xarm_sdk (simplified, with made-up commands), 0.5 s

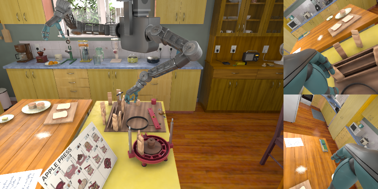R 602 -198 1525, 0 0 -100, 100 0 0, 96, tips 15 -12 123, 21 106 124, 4 106 125, -13 107 122. L 314 226 1073, -1 0 -100, -81 59 1, 31, tips 15 -24 124, 24 -70 125, 7 -69 125, -10 -41 66. Base. Camera 1124 1054 1692, -67 -60 -44, -67 74 0
right.set_servo_cartesian([601.9, -198.2, 1525.3, -180.0, 0.0, 90.0])
right.set_gripper_position(850)
right.move_thumb(14.9, -12.0, 123.1)
right.move_index(21.1, 105.6, 124.2)
right.move_middle(3.9, 106.3, 125.3)
right.move_ring(-12.5, 106.7, 121.6)
left.set_servo_cartesian([313.9, 225.7, 1073.1, 179.6, -0.3, -126.3])
left.set_gripper_position(275)
left.move_thumb(14.6, -23.5, 124.3)
left.move_index(24.0, -69.7, 125.0)
left.move_middle(6.7, -69.5, 125.2)
left.move_ring(-9.9, -40.5, 66.2)
base.move(0.0, 0.0, 0.0)

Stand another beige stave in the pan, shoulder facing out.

right.set_servo_cartesian([601.8, -198.2, 1525.0, -180.0, 0.0, 90.0])
left.set_servo_cartesian([268.2, 92.4, 1053.3, 179.6, -0.2, -135.7])
left.set_gripper_position(277)
left.move_thumb(14.8, -23.4, 124.3)
left.move_index(23.9, -69.8, 124.9)
left.move_middle(6.7, -69.6, 125.2)
left.move_ring(-9.8, -40.5, 66.3)
